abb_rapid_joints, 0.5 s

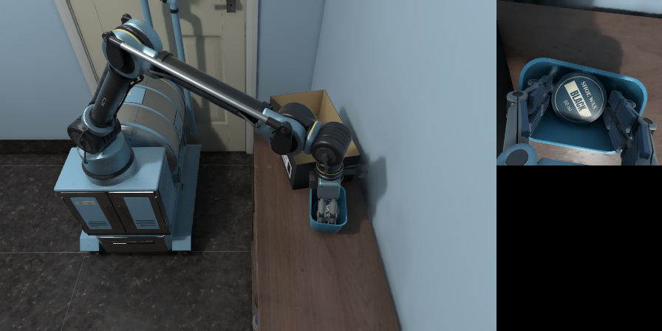R joints -63 36 102 1 83 -19, 640 762 33, 2 11 -99, 99 -14 0, 85. Camera 1203 539 858, -66 1 -75, 1 100 0
MoveAbsJ [-62.9,35.9,102.0,1.3,83.4,-19.0], vmax, fine, tool0;
g_MoveTo 85.2;

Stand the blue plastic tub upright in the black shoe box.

MoveAbsJ [-63.1,35.2,97.6,0.6,83.6,-21.8], vmax, fine, tool0;
g_MoveTo 82.4;
